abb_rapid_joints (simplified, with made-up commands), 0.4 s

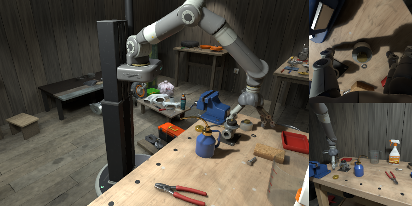R joints 29 57 28 84 -47 55 -18, 677 -113 30, 0 0 -100, 97 24 0, 152, tips 0 -90 176, 30 124 158, 0 90 178, -30 121 159. Torso joints 862. Camera 501 -1148 558, -26 87 -41, 96 29 1
MoveAbsJ [29.3,57.0,28.5,84.4,-47.5,55.0,-17.5], v10, fine, tool0;
g_MoveTo 152.3;
Set_thumb [0.0,-90.3,176.5];
Set_index [30.3,123.6,158.1];
Set_middle [0.0,90.2,178.0];
Set_ring [-30.3,121.5,159.1];
Set_torso [862.5];

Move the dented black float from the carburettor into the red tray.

MoveAbsJ [28.7,50.8,26.9,88.0,-44.4,54.2,-6.8], v150, fine, tool0;
g_MoveTo 126.9;
Set_thumb [0.0,-76.1,175.5];
Set_index [30.3,124.8,157.0];
Set_middle [0.0,71.2,177.6];
Set_ring [-30.3,123.9,157.4];
